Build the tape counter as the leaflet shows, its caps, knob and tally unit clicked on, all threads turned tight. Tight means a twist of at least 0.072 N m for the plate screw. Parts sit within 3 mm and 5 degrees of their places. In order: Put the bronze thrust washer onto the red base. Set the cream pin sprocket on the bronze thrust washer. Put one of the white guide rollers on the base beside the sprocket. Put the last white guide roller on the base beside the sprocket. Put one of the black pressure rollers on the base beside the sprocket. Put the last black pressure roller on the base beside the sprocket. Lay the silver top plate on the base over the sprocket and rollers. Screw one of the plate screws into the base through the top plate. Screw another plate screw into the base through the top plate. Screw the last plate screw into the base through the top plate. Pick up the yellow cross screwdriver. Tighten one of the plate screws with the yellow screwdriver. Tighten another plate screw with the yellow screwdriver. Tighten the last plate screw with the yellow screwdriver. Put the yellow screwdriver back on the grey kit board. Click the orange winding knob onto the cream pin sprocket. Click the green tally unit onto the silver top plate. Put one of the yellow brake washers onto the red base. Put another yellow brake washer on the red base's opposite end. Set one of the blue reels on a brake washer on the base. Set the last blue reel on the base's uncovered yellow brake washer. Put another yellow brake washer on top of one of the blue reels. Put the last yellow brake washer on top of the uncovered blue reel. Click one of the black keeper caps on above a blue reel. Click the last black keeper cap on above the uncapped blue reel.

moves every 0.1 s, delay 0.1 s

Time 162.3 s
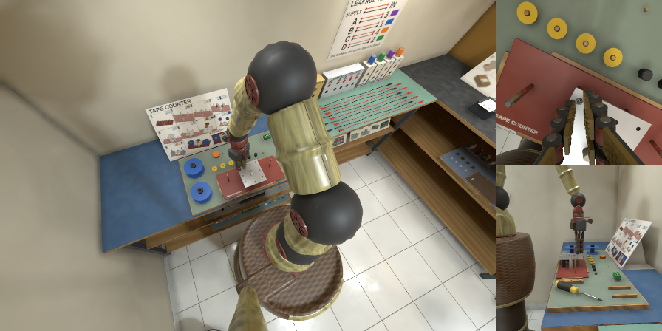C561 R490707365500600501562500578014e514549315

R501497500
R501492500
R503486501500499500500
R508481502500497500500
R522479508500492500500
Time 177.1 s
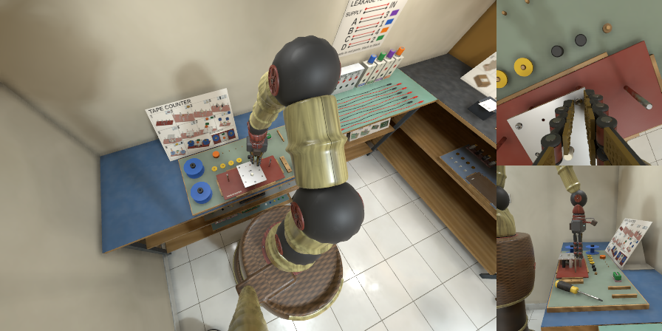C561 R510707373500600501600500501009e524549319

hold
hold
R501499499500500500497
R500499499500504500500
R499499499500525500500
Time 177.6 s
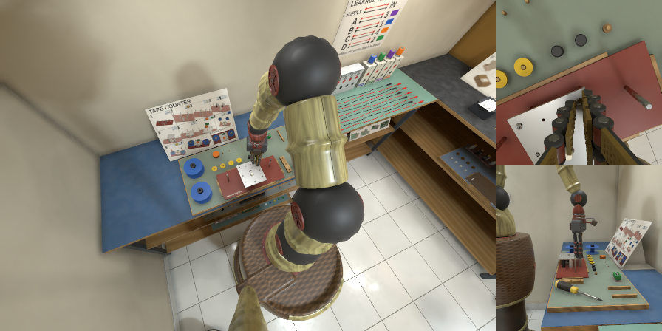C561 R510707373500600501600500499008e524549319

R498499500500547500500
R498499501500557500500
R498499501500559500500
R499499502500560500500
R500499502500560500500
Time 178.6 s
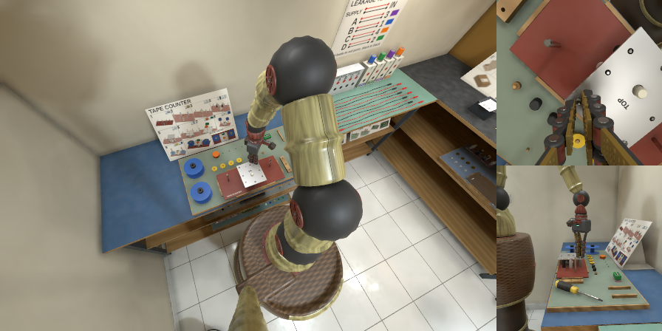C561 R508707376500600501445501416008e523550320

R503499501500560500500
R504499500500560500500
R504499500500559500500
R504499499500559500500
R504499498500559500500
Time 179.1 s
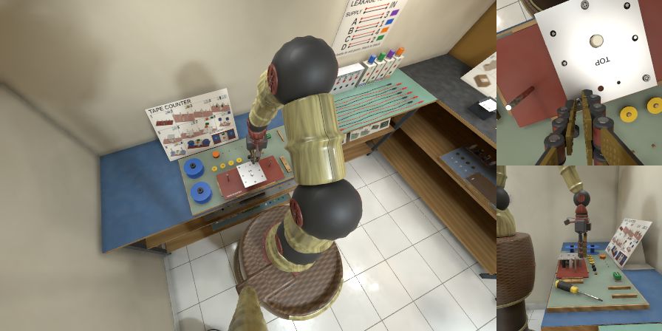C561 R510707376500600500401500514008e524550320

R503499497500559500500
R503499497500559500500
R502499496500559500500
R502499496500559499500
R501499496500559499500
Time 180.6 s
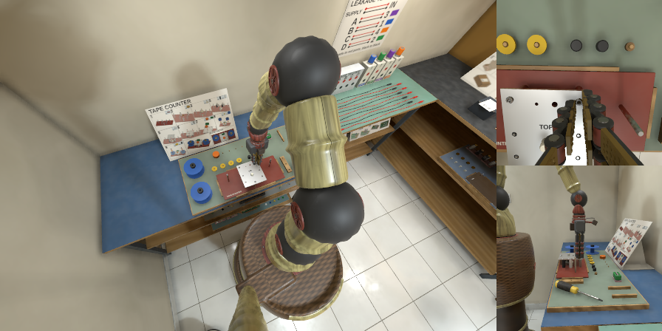C561 R510707373500600500590500544008e524550319

hold
hold
hold
hold
hold
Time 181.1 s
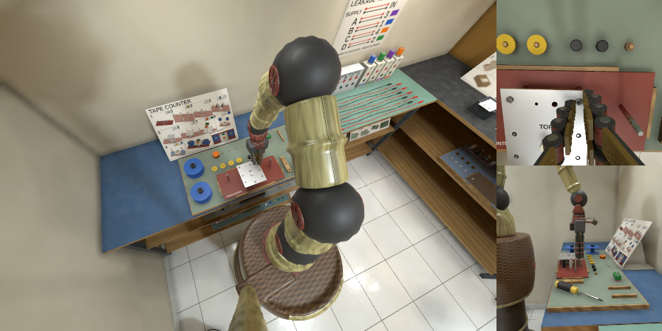C561 R510707373500600500590500544014e524550319

R500499500500496501500
R501498501500475501500
R502498501500453500500
R502498502500443500500
R501498502500441500500
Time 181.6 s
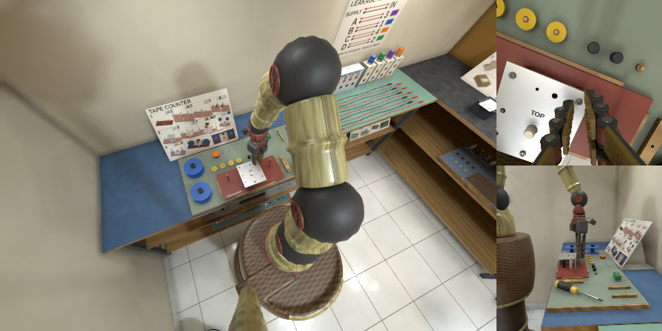C561 R511707374500600500550500586014e524550319

R500498502501441500500
R500498502500441500500
R499498501500441500500
R499499501500440500500
R499499500500440500500
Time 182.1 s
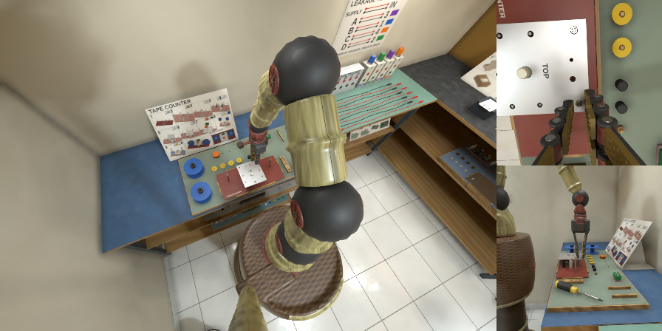C561 R510707375500600501443500583014e524550320

R499498500500441500500
R499498500500441500500
R499499500500441500500
R499499499500441500500
R499499498500441500500
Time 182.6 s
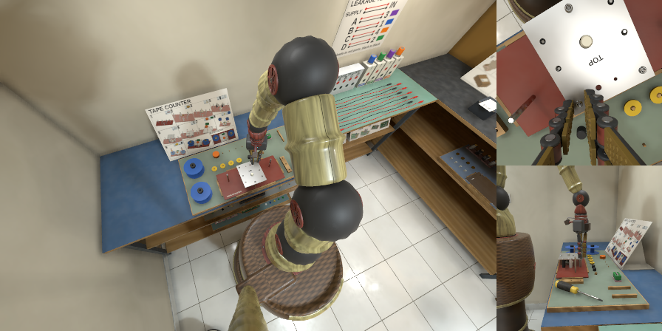C561 R509707375500600501401500485014e523550320

R499499498500441500500
R499499498500441500500
R499498498500441500500
R500498498500441500500
R500499498500441500500
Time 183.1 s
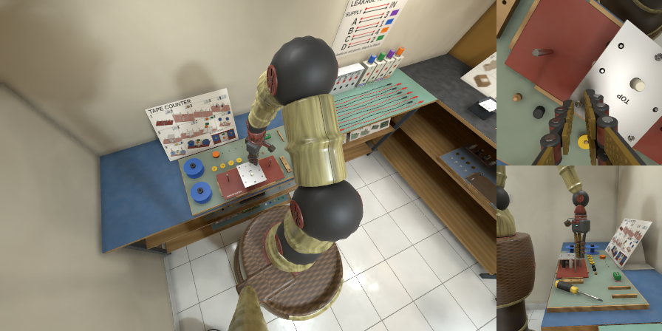C561 R509707375500600500471500404014e523550320

R500499497500441500500
R500499497500441500500
R501498497500441500500
R502498497500441500500
R502499497500441500500
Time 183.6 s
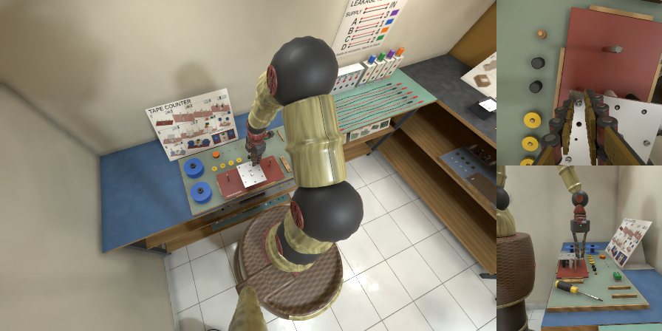C561 R509707374500600500573500432014e523550319

R502499498500440500500
R503498498500444500500
R502498498500466501500
R501499499500488501500
hold
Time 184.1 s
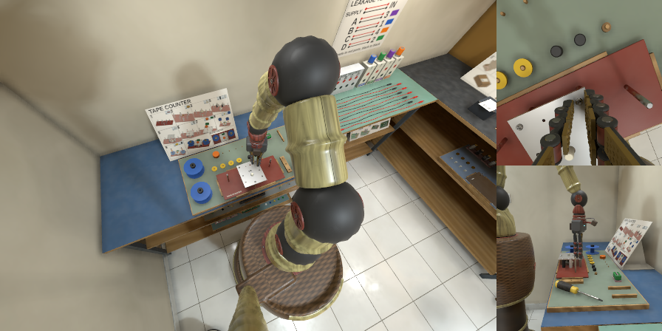C561 R510707373500600500600500502014e523550319

hold
R501498499501501500493
hold
R500498499500500500500
R500499499
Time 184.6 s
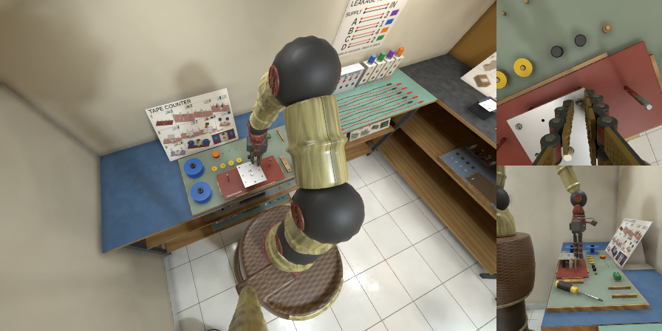C561 R510707373500600501600500501011e524549319

hold
hold
R500499499500504500500
R499499500500525500497
R498499500500547500500
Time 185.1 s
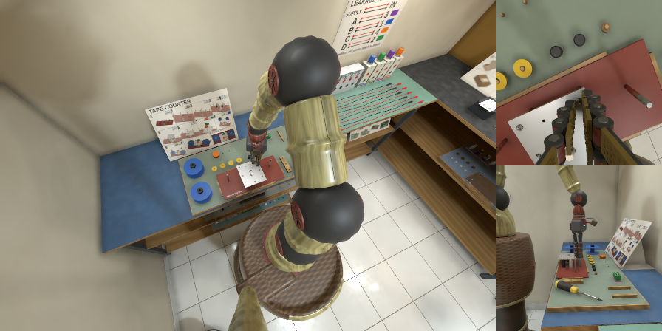C561 R509707373500600500599500485008e523550319

R498499501500557500500
R499499501500559500500
R499499502500560500500
R500499502500560500500
R501499502501559500500
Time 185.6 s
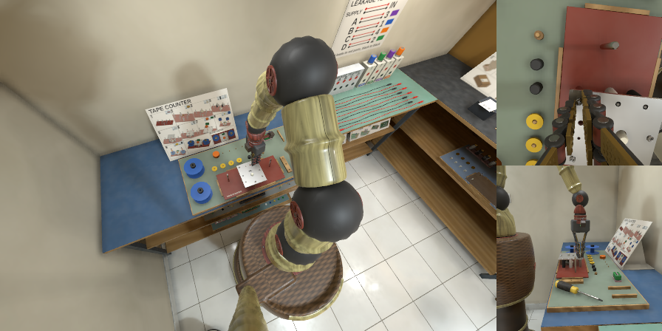C561 R508707374500600500531500405008e523550320

R501499502501559500500
R502499502500559500500
R503499502500559500500
R503499502500559500500
R504499501500559500500
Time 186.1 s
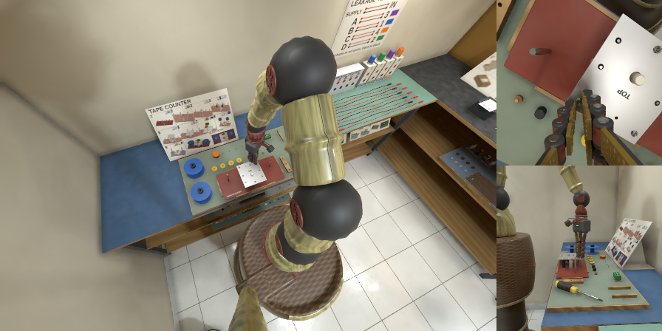C561 R509707376500600500428500430008e523550320

R504499500500560500500
R504499500500560500500
R504499499500559500500
R504499498500559500500
R503499497500559499500
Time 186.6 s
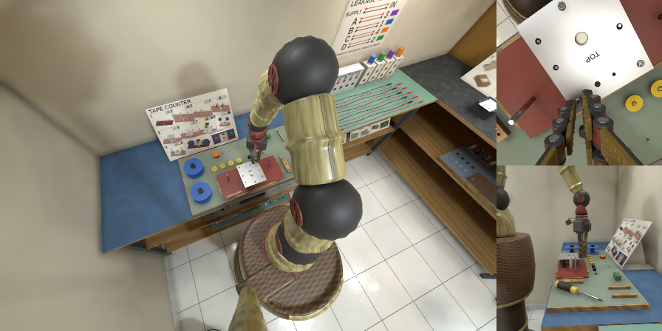C561 R510707376499600500406499535008e524550320

R503499497500559499500
R502499496500559500500
R502499496500559500500
R501499496500559500500
R500499496500559500500
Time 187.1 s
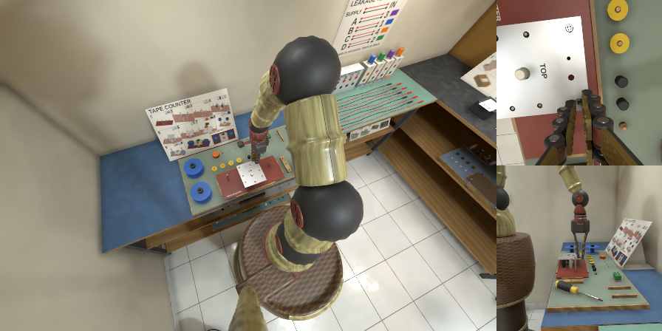C561 R511707375500600500491500600008e524550320

R499499496500559500500
R499499496500559500500
R498499497500559500500
R498499497500555500500
R499499498500535500500
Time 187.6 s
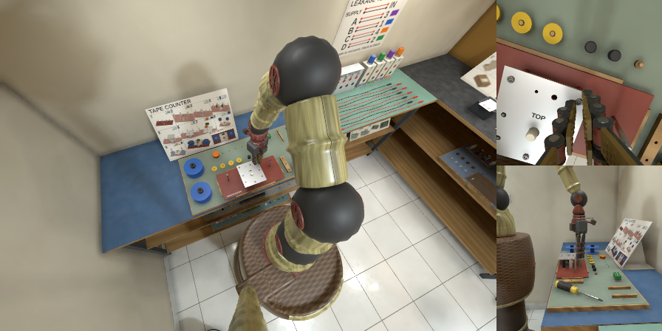C561 R510707373500600501585500553008e524550319

hold
hold
hold
R500499499500500500506
hold
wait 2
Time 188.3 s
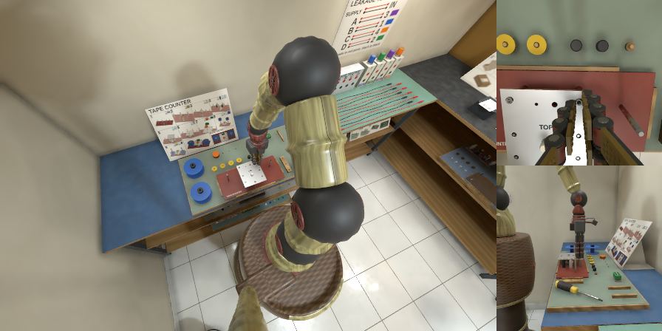C561 R510707373500600500590500544008e524550319

hold
hold
R501499500500487500500
R502498501500463500500
R503498502500446500500
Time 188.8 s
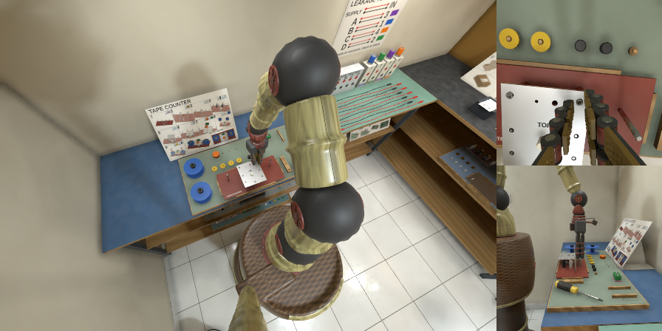C561 R510707373500600500576500565014e524550319

R502498502500441501500
R501498502500441500500
R500498502500441500500
R499498502500441500500
R499498502500441500500
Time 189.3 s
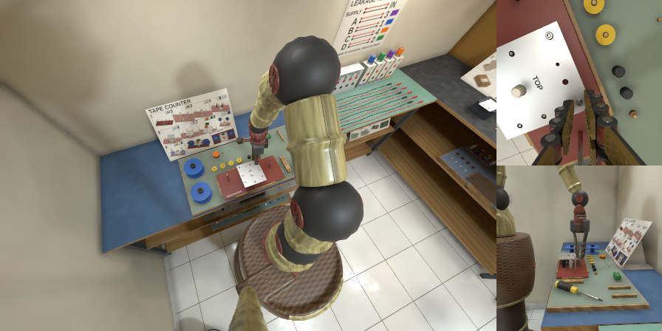C561 R511707375500600500474500597014e524550320

R499498501500440500500
R499499500500440500500
R499499499500441500500
R499499499500441500500
R499498499500441500500
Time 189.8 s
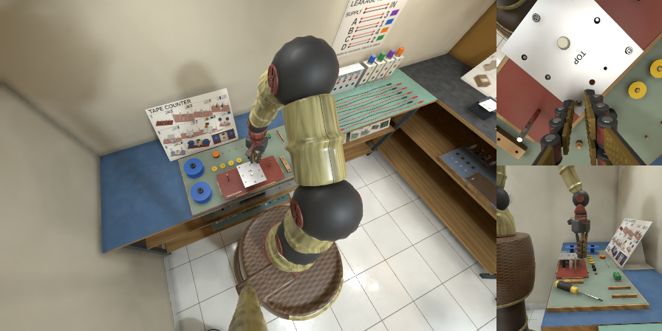C561 R510707375500600501402500518014e523550320

R499499499500441500500
R499499499500441500500
R500499498500441500500
R500498498500441500500
R499498498500441500500
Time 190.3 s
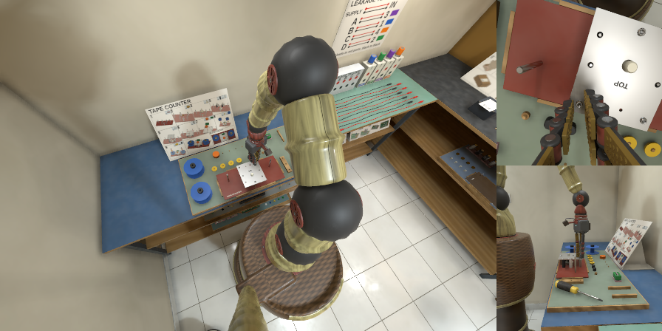C561 R509707375500600501441500419014e523550320

R499499498500441500500
R500499497500441500500
R500499497500441500500
R500498497500441500500
R501499497500441500500
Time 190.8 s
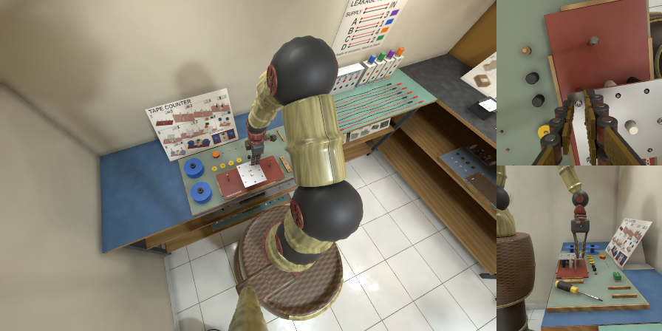C561 R509707374500600500547500412014e523550319

R502499497500441500500
R503499497500441500500
R503499498500440500500
R503499498500454500500
R502499499500478500500
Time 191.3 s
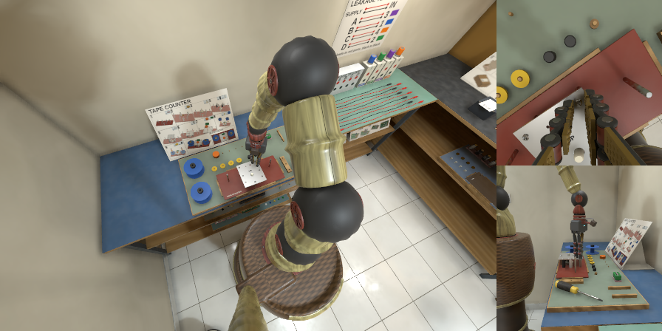C561 R510707373500600500600500496014e523550319

R501499499
hold
hold
R500499499500500501494
hold
hold
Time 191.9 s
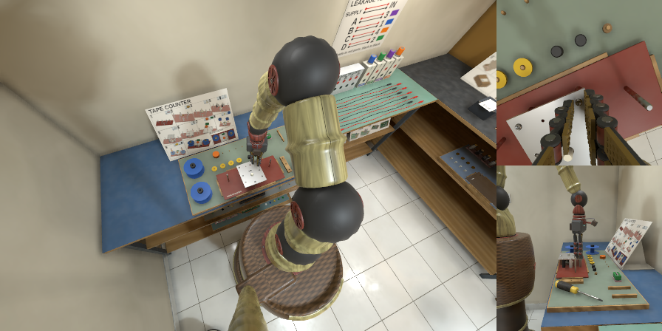C561 R510707373500600500600500502014e524550319

hold
hold
hold
R501498499500500500497
hold
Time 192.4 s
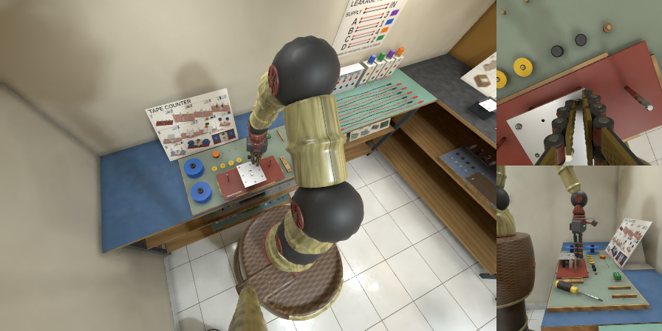C561 R510707373500600500600500502008e524550319

hold
hold
R500498499501514500500
R499498499500538499500
R498498500500553500500
R498498501500558500500
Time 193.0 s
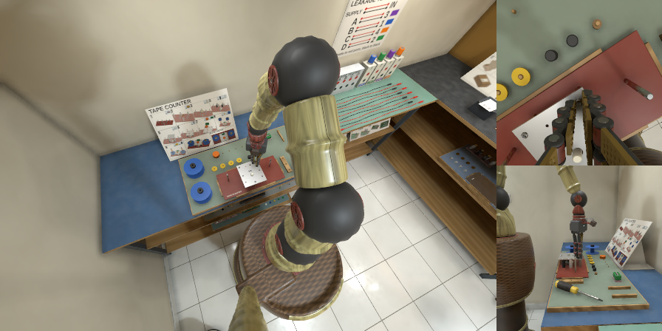C561 R509707373500600500594500465008e523550319

R499498501500560500500
R499498502500560500500
R500498502500559500500
R501498502500559500500
R501498502500560500500
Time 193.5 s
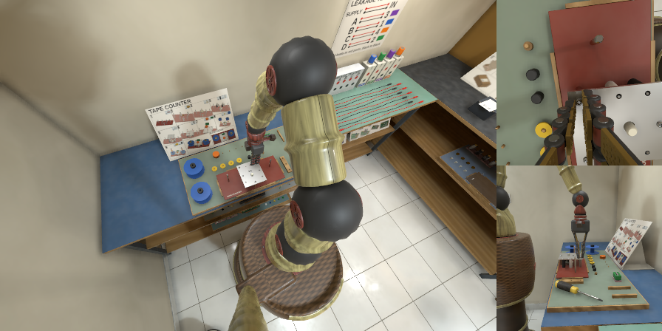C561 R508707374500600500510500400008e523550320

R502498502500560500500
R503498502500559500500
R503498501500559500500
R504498501500559500500
R504498500500559500500
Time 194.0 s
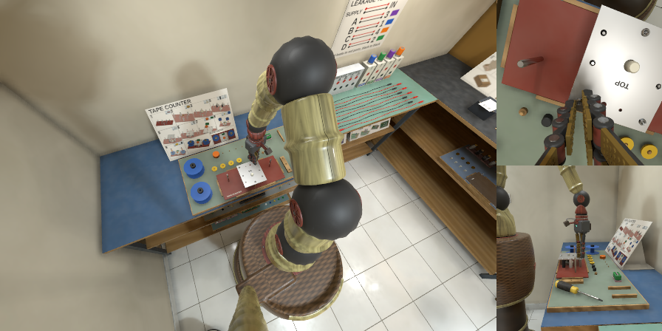C561 R509707376500600500414500449008e523550321

R504498499500559500500
R504498498500559500500
R504498498500559500500
R503498497500559500500
R503499497500559500500
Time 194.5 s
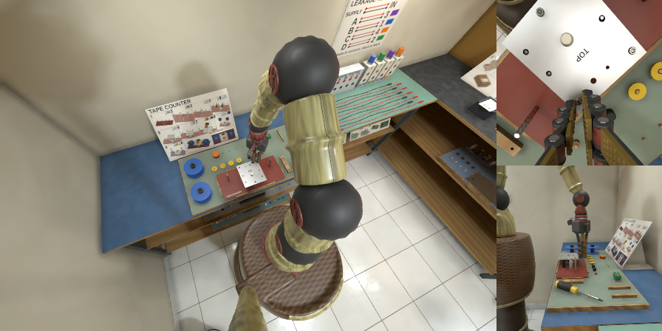C561 R511707376499600501416499555008e524550320

R502499496499560500500
R501499496499560500500
R501499496500559500500
R500499496500559499500
R499499496500559500500
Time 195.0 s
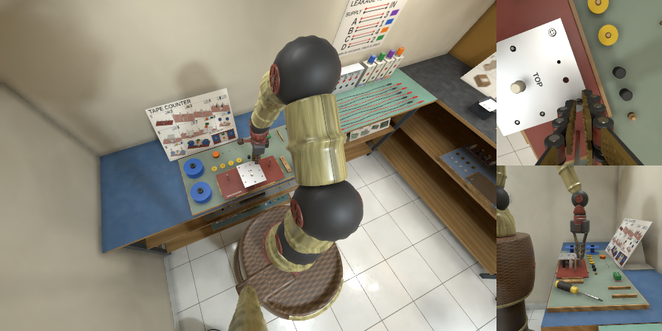C561 R511707374500600501514499599008e524550320

R499499496500559500500
R498499497500559500500
R498499498500546500500
R499499499500522500500
R500499499
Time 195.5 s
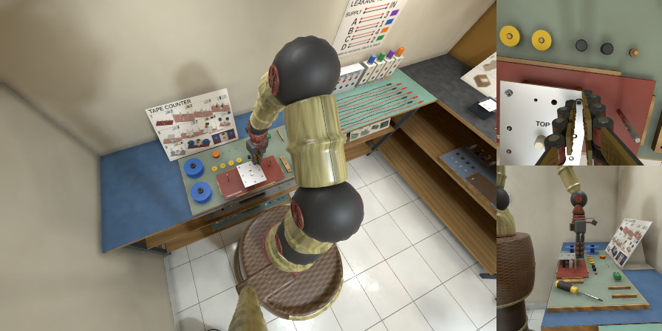C561 R510707373500600501589499545008e523550319

hold
R501499499500500501500
hold
hold
hold
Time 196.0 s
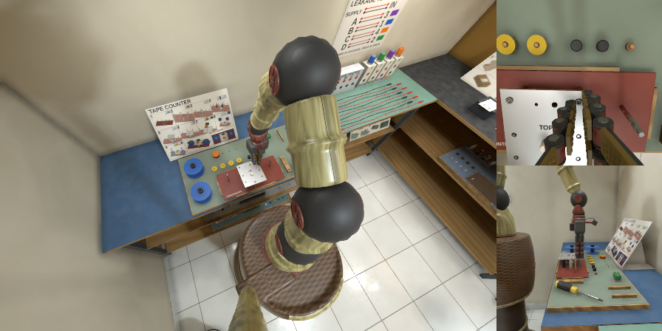C561 R510707373500600500590500544008e524550319

R500499499500500500506
hold
hold
hold
hold
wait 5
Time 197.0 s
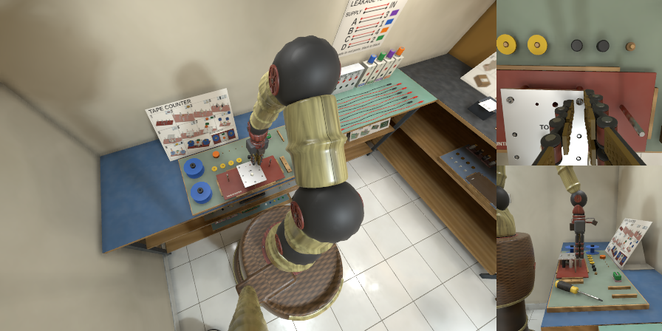C561 R510707373500600500590500544014e524550319

R502499500500486500500
R503499501500463500500
R502499502500447500500
R501498502500441500500
R500498502500440500500
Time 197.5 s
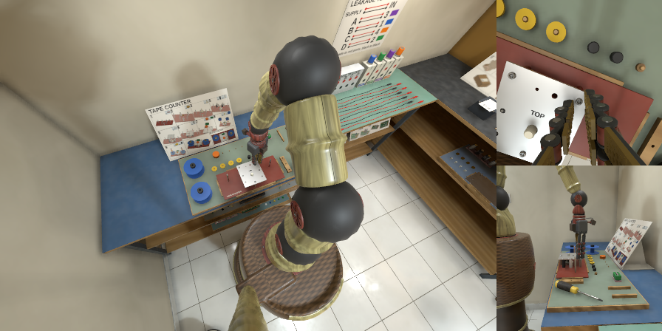C561 R511707374500600500550500586014e524550320

R500498502500441500500
R500498502500441500500
R500498502500441500500
R499498501500441500500
R499498500500441500500
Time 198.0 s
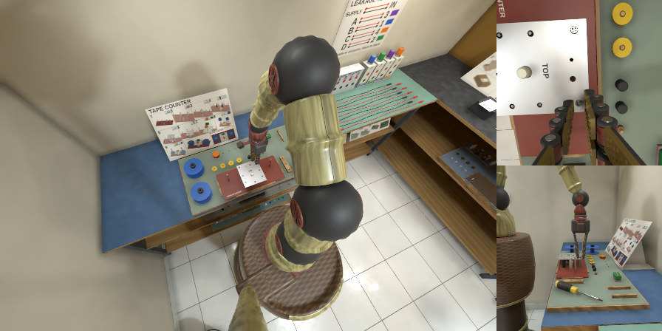C561 R510707375500600500444500583014e524550320

R499499499500441500500
R499499499500441500500
R499499499500440500500
R499498499500440500500
R499498499500441500500
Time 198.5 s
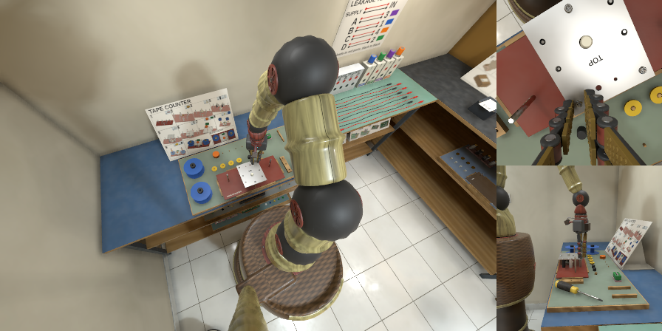C561 R510707375500600501401500485014e523550320

R499499499500441500500
R499499498500441500500
R499499498500441500500
R500499497500441500500
R500499497500441500500
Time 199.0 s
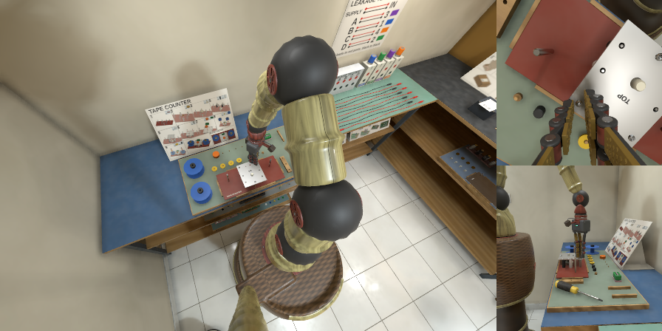C561 R509707375500600501471501404014e523550320

R500498497500441500500
R500498497500441500500
R501499497500441500500
R502500497500441500500
R503499497500441500500
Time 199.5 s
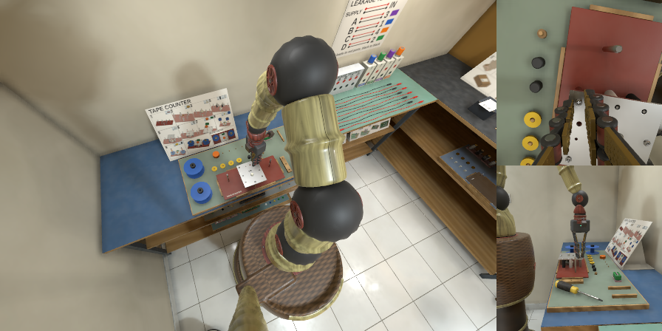C561 R509707374500600500574500432014e523550319

R503499497500441500500
R503500498500454500500
R502500499500478500500
hold
hold
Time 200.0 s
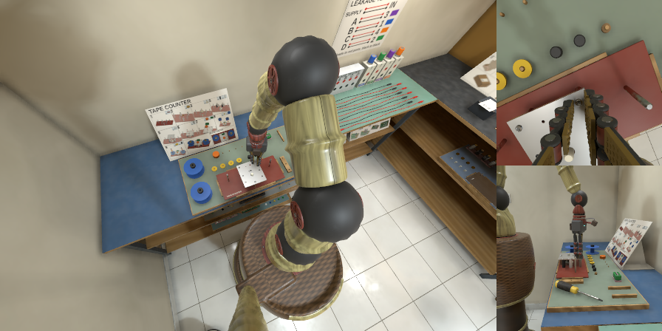C561 R510707373500600500600500501014e523550319

R500499498500500500494
hold
hold
hold
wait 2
R501499500500500501497
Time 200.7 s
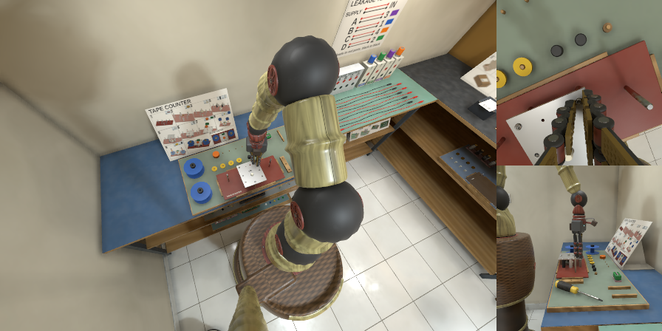C561 R510707373500600500600500502009e523550319

hold
R500499500500505500500
R499499500500525500500
R498499500500547500500
R498499501500557500500
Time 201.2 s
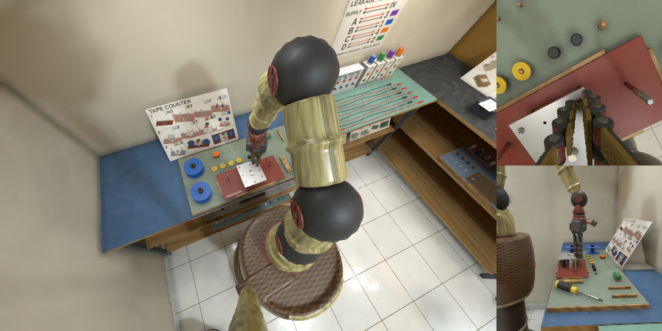C561 R509707373500600500597500476008e523550319

R499499501500559500500
R499499502500560500500
R500499502500560500500
R501499502501559500500
R501499502500559500500
